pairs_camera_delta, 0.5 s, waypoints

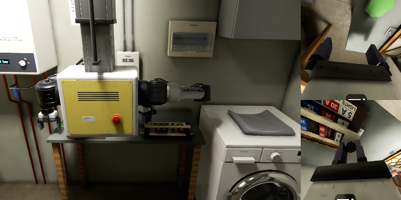R -23 128 1310, -1 93 37, -80 21 -56, 26. L -626 169 1274, -2 93 37, 100 0 6, 94. Base. Camera 698, 2 -93 -37

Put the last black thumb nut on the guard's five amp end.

R: position x=+0 y=+9 z=+4 grip=-10 | base forward=+0 left=+0 turn_left=+0.0
